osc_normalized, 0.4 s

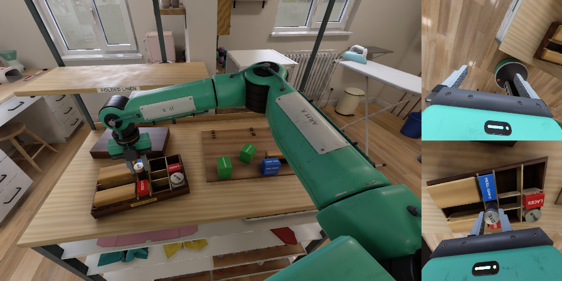R 586 36 103, 0 0 -100, -8 -100 0, 31. L 513 439 267, 0 0 -100, 0 -100 0, 110. Base. Head -23 39. Camera 134 -31 540, 71 -30 -63, -38 -92 0

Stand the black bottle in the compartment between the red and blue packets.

[-0.001, -0.005, -0.062, 0.000, 0.000, 0.000, 0.61, 0.000, 0.000, 0.000, 0.000, 0.000, 0.000, -1.00, 0.000, 0.000, 0.000, 0.000, 0.000]
